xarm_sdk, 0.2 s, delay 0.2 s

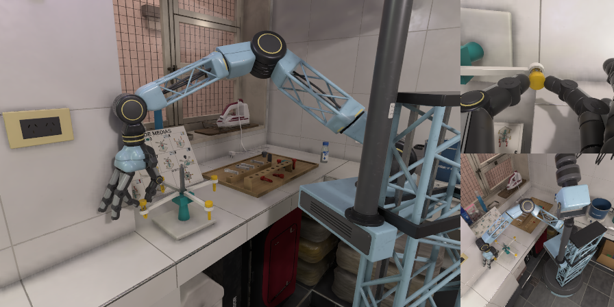R 299 719 145, 2 -3 -100, -42 91 -4, 18, tips 0 -22 175, 30 95 176, 0 19 177, -30 106 172. Base. Camera -502 727 503, 90 -34 -27, -35 -94 1
arm.set_servo_cartesian([298.6, 718.6, 144.6, -177.7, 0.2, -155.3])
arm.set_gripper_position(98)
arm.move_thumb(0.0, -21.9, 174.8)
arm.move_index(30.3, 94.6, 176.0)
arm.move_middle(0.0, 19.0, 177.3)
arm.move_ring(-30.3, 106.0, 171.6)
base.move(0.0, 0.0, 0.0)

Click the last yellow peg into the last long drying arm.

arm.set_servo_cartesian([299.6, 716.6, 127.0, -177.7, 0.1, -155.3])
arm.set_gripper_position(15)
arm.move_thumb(0.0, -4.6, 167.9)
arm.move_index(30.3, 94.3, 176.1)
arm.move_middle(0.0, -7.7, 164.8)
arm.move_ring(-30.3, 108.1, 170.6)
